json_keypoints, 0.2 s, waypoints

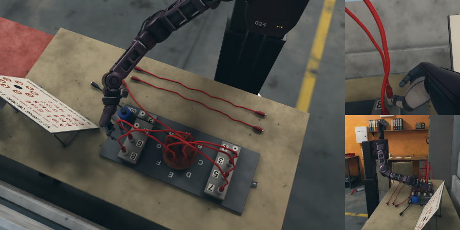R 511 -451 125, 45 57 -69, 84 -54 10, 12, tips 15 22 104, 13 57 105, 5 36 59, -9 34 51, -18 33 46. Base. Camera 854 -160 1178, -40 -10 -91, -22 98 -1
{"arm": {"points": [457.3, -519.5, 207.7, 497.7, -442.4, 123.5, 524.1, -459.5, 126.6], "thumb": [15.1, 22.2, 104.0], "index": [13.3, 56.6, 105.1], "middle": [5.4, 36.2, 58.6], "ring": [-8.6, 34.4, 51.1], "little": [-18.1, 33.2, 46.1]}, "base": [0.0, 0.0, 0.000]}

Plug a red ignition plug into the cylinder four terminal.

{"arm": {"points": [428.1, -509.2, 231.4, 464.5, -442.7, 137.0, 491.4, -460.7, 140.3], "thumb": [13.7, 21.8, 104.0], "index": [12.3, 57.5, 105.1], "middle": [5.4, 36.8, 61.2], "ring": [-8.7, 34.7, 52.7], "little": [-18.0, 33.1, 47.3]}}
